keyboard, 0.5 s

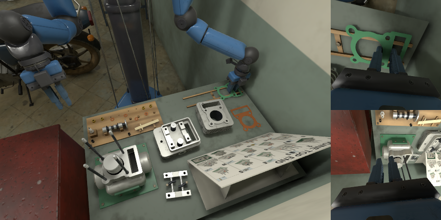R -321 438 310, 22 91 -36, 85 0 52, 17. L 367 706 595, 0 100 0, 95 0 32, 22. Base. Camera 714, 0 84 54, 100 -1 0

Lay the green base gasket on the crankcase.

L> a1 r10 x3
